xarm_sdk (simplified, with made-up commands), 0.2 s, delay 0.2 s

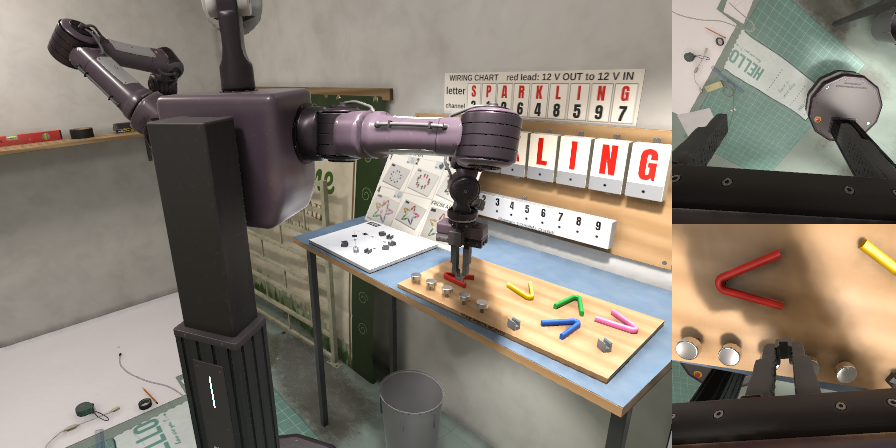R 256 -452 80, 0 0 -100, -21 -98 1, 15. L 327 463 331, 0 0 -100, 0 -100 0, 110. Base. Camera -777 -601 571, 86 40 -33, 40 -91 -5
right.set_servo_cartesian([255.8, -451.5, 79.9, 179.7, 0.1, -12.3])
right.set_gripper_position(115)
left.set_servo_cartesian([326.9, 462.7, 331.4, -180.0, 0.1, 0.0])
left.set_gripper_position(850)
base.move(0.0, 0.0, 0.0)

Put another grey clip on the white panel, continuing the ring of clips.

right.set_servo_cartesian([307.0, -365.8, 79.5, 180.0, 0.1, -19.3])
right.set_gripper_position(0)
left.set_servo_cartesian([327.0, 462.5, 331.2, -180.0, 0.2, 0.0])
base.move(-0.1, -0.1, 0.0)
